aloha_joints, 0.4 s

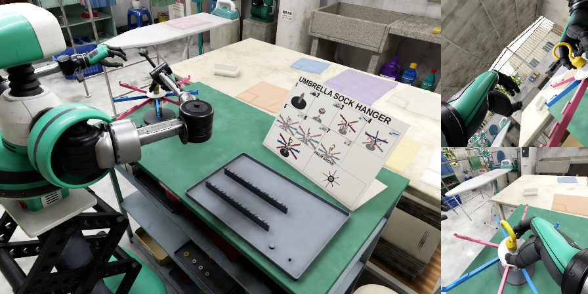R joints 92 24 -86 94 59 -45 89, 556 137 1005, -7 66 -75, 99 10 -1, 45, tips 15 17 124, 24 77 126, 6 77 125, -10 40 66, -21 39 60. L joints 152 109 -146 120 153 -4 -94, 542 334 1073, 83 -18 -52, -42 41 -81, 18, tips 15 -30 125, 24 -63 125, 6 -63 125, -10 -40 66, -21 -39 60. Torso joints 236. Base. Camera -176 -811 1578, 61 50 -61, 63 -77 0
[2.656, 1.905, -2.554, 2.098, 2.678, -0.075, -1.635, 0.19, 0.015, -0.030, 0.125, 0.024, -0.063, 0.125, 0.006, -0.063, 0.125, -0.010, -0.040, 0.066, -0.021, -0.039, 0.060, 1.608, 0.413, -1.493, 1.638, 1.036, -0.780, 1.556, 0.47, 0.015, 0.017, 0.124, 0.024, 0.077, 0.126, 0.006, 0.077, 0.125, -0.010, 0.040, 0.066, -0.021, 0.039, 0.060, 0.236, 0.000, 0.000, 0.000]

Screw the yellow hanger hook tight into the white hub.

[2.657, 1.905, -2.555, 2.097, 2.678, -0.076, -1.635, 0.18, 0.015, -0.030, 0.125, 0.024, -0.063, 0.125, 0.006, -0.063, 0.125, -0.010, -0.040, 0.066, -0.021, -0.039, 0.059, 1.528, 0.296, -1.335, 1.250, 1.792, -0.850, 0.425, 0.47, 0.015, 0.017, 0.124, 0.024, 0.077, 0.126, 0.006, 0.077, 0.125, -0.010, 0.040, 0.066, -0.021, 0.039, 0.060, 0.236, 0.000, 0.000, 0.000]
